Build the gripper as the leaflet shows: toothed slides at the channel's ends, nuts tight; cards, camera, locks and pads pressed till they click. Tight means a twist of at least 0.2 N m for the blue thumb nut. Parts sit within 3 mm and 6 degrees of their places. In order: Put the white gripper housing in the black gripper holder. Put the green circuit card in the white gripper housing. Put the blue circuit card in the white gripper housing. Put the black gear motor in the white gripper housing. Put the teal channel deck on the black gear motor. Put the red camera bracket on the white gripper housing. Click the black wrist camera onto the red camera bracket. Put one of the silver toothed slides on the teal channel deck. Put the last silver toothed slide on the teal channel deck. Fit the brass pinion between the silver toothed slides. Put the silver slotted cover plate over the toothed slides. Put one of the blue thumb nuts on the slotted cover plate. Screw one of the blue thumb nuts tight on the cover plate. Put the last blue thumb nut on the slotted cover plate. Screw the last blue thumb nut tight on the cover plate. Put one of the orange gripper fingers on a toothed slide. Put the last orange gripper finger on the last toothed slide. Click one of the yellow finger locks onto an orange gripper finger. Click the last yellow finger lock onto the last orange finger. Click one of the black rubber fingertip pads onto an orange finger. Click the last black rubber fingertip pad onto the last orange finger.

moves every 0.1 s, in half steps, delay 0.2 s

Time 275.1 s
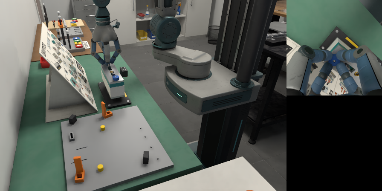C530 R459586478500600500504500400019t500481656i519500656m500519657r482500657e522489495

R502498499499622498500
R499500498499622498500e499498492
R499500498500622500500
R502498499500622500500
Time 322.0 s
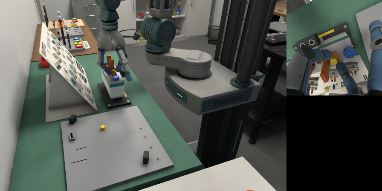C530 R469584450500600499425499433020t500480657i608500651m500519657r392500651e523490489

R501480502i509500493r494500495
R500472500i506500495r494500495
R500460500r494500495
R500446500t500499500i502500498r495500495
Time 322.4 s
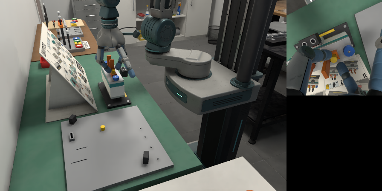C530 R469580450500600499425499433021t500480657i622500640m500520657r383500644e525490490

R499452479500498500500t500497500m500502500r495500495
R495478444500496500500i501500499
R490500410502494499500r498500498
R490508391502492499500
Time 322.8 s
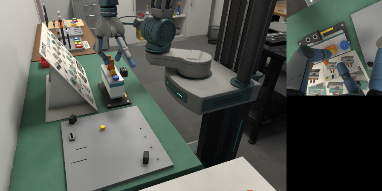C530 R469572445499600499426499432024t500478657i623500639m500521657r377500639e525490489

R490508385500490500500
R490506385500490500500
R490506385500490500500
R491508384498488501500
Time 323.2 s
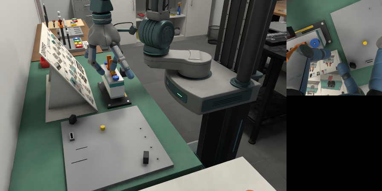C530 R467573422500600500431500428026t500477657i624500638m500522657r376500638e513489474

R492522393498488501500
R491546408499490503500
R492574435499492503500
R496598470498492501500
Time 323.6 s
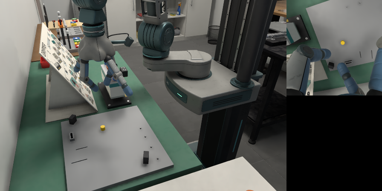C530 R465578400500600501437501423026t500477657i624500638m500522657r376500638e504490455

R499602496
R499594504
R501574504
R501552504
